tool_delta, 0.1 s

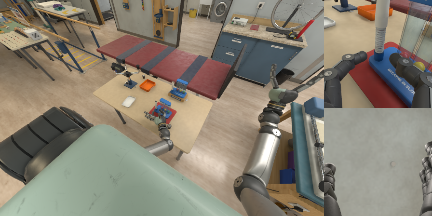R 582 283 410, 24 -77 59, -63 33 70, 126, tips 0 -75 145, 23 74 147, 0 74 147, -23 74 147. L -42 749 517, -25 18 95, 97 3 25, 32, tips 0 26 145, 23 -101 130, 0 -24 146, -23 -100 131. Base. Head 32 53. Camera 1591, 0 81 59, 100 0 0

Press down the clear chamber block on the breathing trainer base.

R500500500t500500500i500500500m500500500r500500500 L523492456500497500504t500504500i500498499m500496500r500498498 B500500500 E500500
